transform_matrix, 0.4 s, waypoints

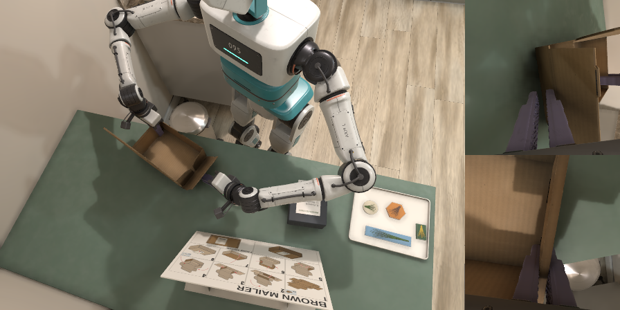R 441 -210 16, 0 0 -100, 10 -99 0, 9. L 464 92 51, 9 -81 -58, 6 -57 82, 12. Base. Camera 566 469 1023, -22 -34 -91, -67 74 -11
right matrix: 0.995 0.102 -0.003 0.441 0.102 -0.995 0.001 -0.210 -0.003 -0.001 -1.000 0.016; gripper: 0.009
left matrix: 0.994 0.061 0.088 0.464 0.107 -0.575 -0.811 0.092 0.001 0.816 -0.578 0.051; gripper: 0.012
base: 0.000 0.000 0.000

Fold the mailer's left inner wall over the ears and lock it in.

right matrix: 0.995 0.103 -0.002 0.441 0.103 -0.995 0.003 -0.209 -0.002 -0.003 -1.000 0.015; gripper: 0.007
left matrix: 0.994 0.060 0.089 0.475 0.107 -0.573 -0.812 0.076 0.002 0.817 -0.577 0.066; gripper: 0.040
